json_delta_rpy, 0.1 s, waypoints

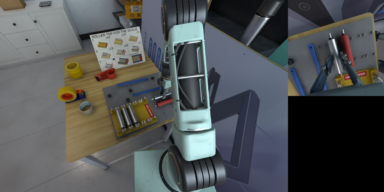R 503 -32 57, 1 -1 -100, -94 -33 0, 29. Camera -6 131 734, 59 -3 -80, -6 -100 0

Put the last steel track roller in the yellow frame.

{"arm": {"position": {"x": -2.9, "y": 4.0, "z": 43.0}, "rotation": {"roll": -0.1, "pitch": 0.0, "yaw": 0.1}, "grip": 0.14}}
